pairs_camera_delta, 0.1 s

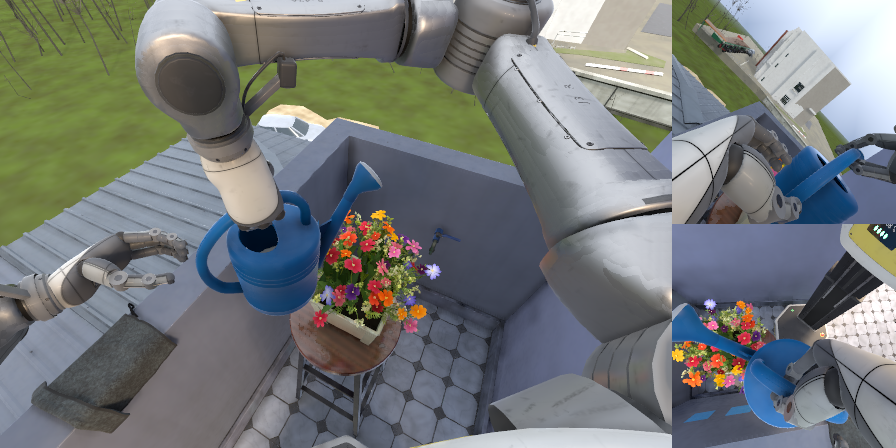R -110 -39 465, -17 0 98, 32 95 6, 0, tips 19 51 131, 26 58 136, 6 48 131, -11 54 130. L -259 59 466, 98 10 14, 3 69 -73, 42, tips 14 -22 134, 25 -80 136, 6 -80 135, -11 -80 131. Head -17 48. Camera 1596, 0 -67 -75

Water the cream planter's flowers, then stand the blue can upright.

R: position x=+0 y=+0 z=-1 rotation rx=-0.2 ry=+0.0 rz=-0.1 thumb thumb_x=-5 thumb_y=+17 thumb_z=-8 index index_x=-5 index_y=-19 index_z=-9 middle middle_x=+0 middle_y=-3 middle_z=-1 ring ring_x=+0 ring_y=-4 ring_z=-2 | L: position x=+13 y=+4 z=-7 rotation rx=-0.5 ry=-3.1 rz=-1.3 grip=-4 thumb thumb_x=+1 thumb_y=-3 thumb_z=+0 index index_x=+0 index_y=+3 index_z=+0 middle middle_x=+0 middle_y=+2 middle_z=+0 ring ring_x=+0 ring_y=+3 ring_z=+0
